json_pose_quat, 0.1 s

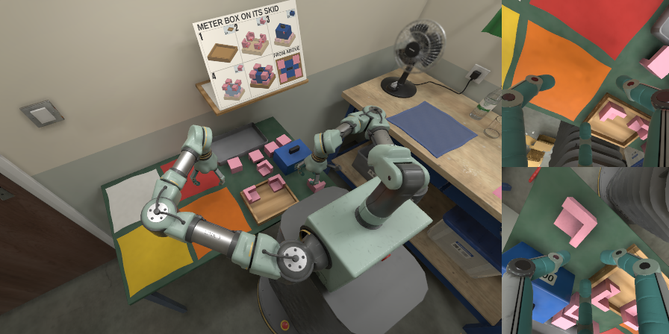R 342 -140 106, 7 -1 -100, -17 99 -2, 46, tips 0 -31 147, 27 15 147, -27 15 147. L 509 265 179, 0 0 -100, 86 -51 0, 89, tips 0 53 146, 46 -26 147, -45 -26 147. Base. Camera -45 387 993, 51 -29 -81, -50 -87 0
{"right": {"position": [0.342, -0.140, 0.106], "rotation": [0.035, -0.086, 0.996, -0.007], "gripper": 0.046, "thumb": [0.000, -0.031, 0.147], "index": [0.027, 0.015, 0.147], "middle": [-0.027, 0.015, 0.147]}, "left": {"position": [0.509, 0.265, 0.179], "rotation": [0.001, 0.868, 0.496, -0.002], "gripper": 0.089, "thumb": [0.000, 0.053, 0.146], "index": [0.046, -0.026, 0.147], "middle": [-0.045, -0.026, 0.147]}, "base": [0.000, 0.000, 0.000]}

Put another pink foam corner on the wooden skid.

{"right": {"position": [0.336, -0.150, 0.098], "rotation": [0.012, -0.034, 0.999, -0.004], "index": [0.026, 0.015, 0.147], "middle": [-0.026, 0.015, 0.146]}, "left": {"position": [0.508, 0.265, 0.179], "gripper": 0.090, "thumb": [0.000, 0.052, 0.146]}}
